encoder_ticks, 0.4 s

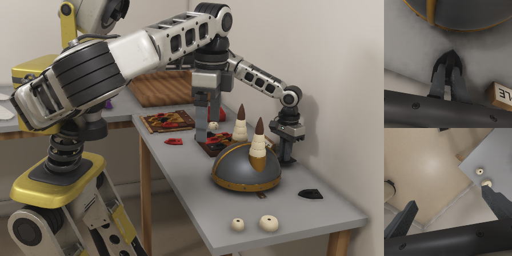R joints 121 40 -94 107 -63 98 -111, 379 -140 334, 0 0 -100, 0 100 0, 110. L joints 86 50 -109 61 99 -69 57, 526 409 38, 0 0 -100, -73 68 0, 11. Torso joints 396. Base. Camera 553 -944 651, -23 90 -37, 97 26 2
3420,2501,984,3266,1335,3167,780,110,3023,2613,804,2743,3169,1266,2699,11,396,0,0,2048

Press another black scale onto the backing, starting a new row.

3421,2501,984,3265,1335,3167,780,110,3107,2788,797,2940,3126,1211,2699,0,396,0,0,2048
